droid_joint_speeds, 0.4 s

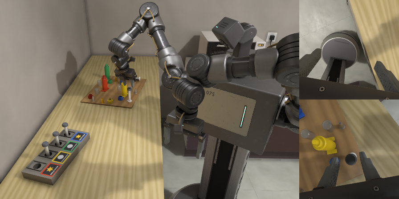R joints 34 142 -70 132 -72 13 76, -16 -618 129, -40 -8 -91, -21 98 0, 42. L joints 138 -5 -105 105 -56 41 -154, 385 -45 214, 0 0 -100, 0 -100 0, 110. Torso joints 622. Base. Camera 949 213 742, -71 -50 -49, -58 81 1

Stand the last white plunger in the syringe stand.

[0.05, -0.15, -0.15, 0.03, 0.05, -0.19, 0.11, 0.61, 0.00, 0.01, 0.00, 0.01, 0.00, 0.00, 0.00, 0.00, 0.000, 0.000, 0.000, 0.000]
